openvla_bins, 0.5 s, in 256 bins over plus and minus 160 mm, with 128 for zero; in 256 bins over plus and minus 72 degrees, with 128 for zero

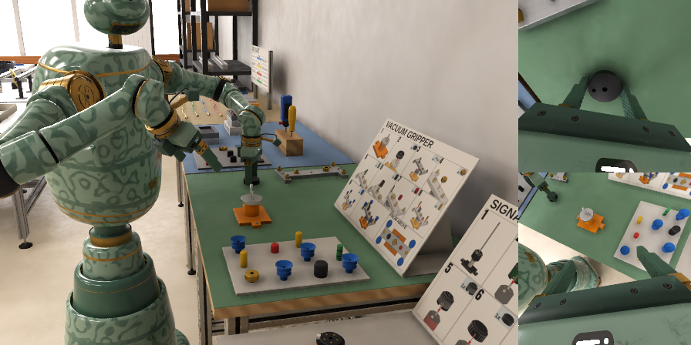R -137 -26 1073, 42 57 71, 75 21 -62, 110. L -26 21 1640, -1 95 32, -25 31 -92, 58. Base. Camera 555, 0 -95 -32

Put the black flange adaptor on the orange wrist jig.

128 128 128 128 128 128 255 128 119 124 128 128 128 104 128 128 128
